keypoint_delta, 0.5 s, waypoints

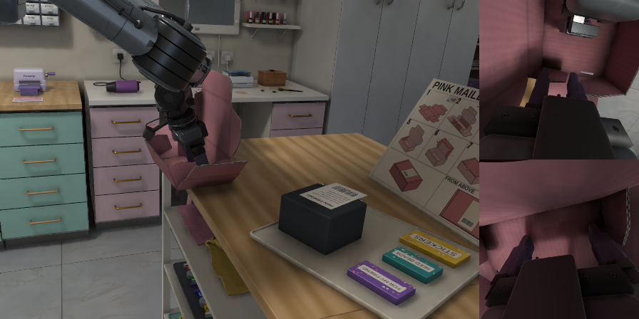R -78 397 1045, 31 94 13, 39 0 -92, 93. L -136 345 1162, 25 97 -6, -91 21 -35, 32. Base. Camera 1276, 2 33 94, 100 -6 0

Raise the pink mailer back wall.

R498511499501500503502499493 L516496503426495455492517513 B500500500
